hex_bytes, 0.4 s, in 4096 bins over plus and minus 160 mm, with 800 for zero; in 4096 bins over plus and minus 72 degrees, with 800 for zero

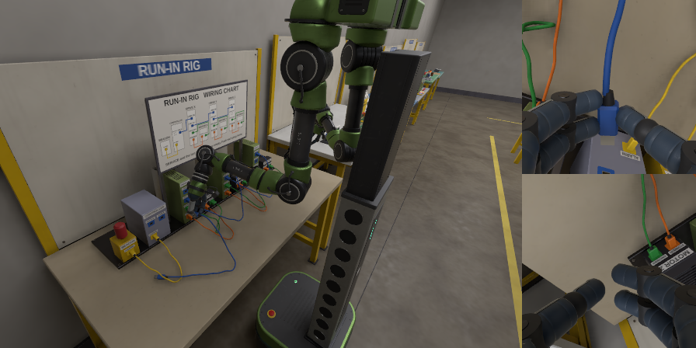R 316 600 1427, -38 91 18, -85 -26 -46, 6, tips 0 -12 146, 12 11 146, -12 11 147. L -229 656 809, -13 99 2, -30 -2 -95, 10, tips 0 14 145, 12 -14 146, -12 -13 146. Base. Camera 843, 2 50 87, 100 -5 0

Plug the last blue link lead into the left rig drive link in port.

800800800800800800F4380080080080080080080080080055052D80C83B7FC94DFFF800800800800800800800800800800800800
